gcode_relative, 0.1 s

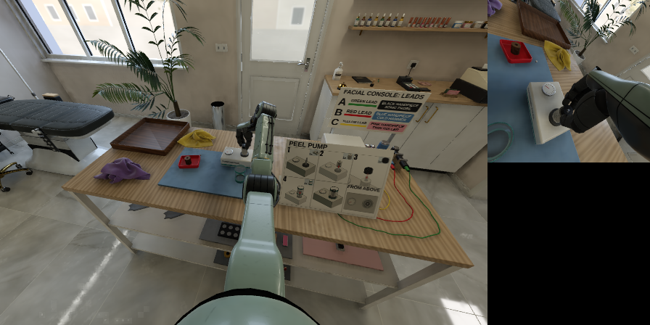R 873 33 142, 0 0 -100, 81 59 0, 20, tips 19 37 148, 30 76 150, 8 77 149, -13 48 75. Camera 114 4 691, 75 3 -66, 4 -100 0

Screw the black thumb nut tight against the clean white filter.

G91 G1 X-0.1 Y0.4 Z-0.1 A0.1 B0.0 C-6.5 S5.1
M100 (thumb) 0.7 2.1 0.0
M100 (index) -0.4 -1.6 -1.0
M100 (middle) -0.1 -1.1 -1.0
M100 (ring) 0.0 0.0 -1.3
